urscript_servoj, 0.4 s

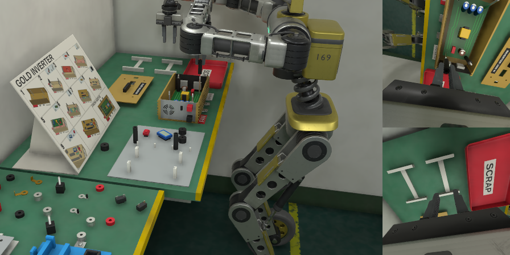R joints 91 54 -86 72 89 -95 -69, 518 -382 136, 0 0 -100, -100 5 1, 33. L joints 92 -2 -83 91 92 -97 1, 350 -96 150, 0 0 -100, 100 -5 0, 14. Torso joints 364. Base. Camera 209 1457 710, 9 -87 -48, -99 -12 3
servoj([1.5912, 0.9476, -1.4954, 1.2619, 1.5599, -1.6651, -1.2084]) # right
rq_move(178) # right
servoj([1.6010, -0.0386, -1.4520, 1.5859, 1.6049, -1.6850, 0.0095]) # left
rq_move(223) # left
set_torso([0.364])
set_base([0.000, 0.000, 0.0000])

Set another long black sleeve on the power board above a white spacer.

servoj([1.6105, 0.9473, -1.5107, 1.2609, 1.5707, -1.6687, -1.2083]) # right
servoj([1.6148, -0.0344, -1.4764, 1.5890, 1.6173, -1.6593, 0.0113]) # left
rq_move(255) # left
set_torso([0.359])
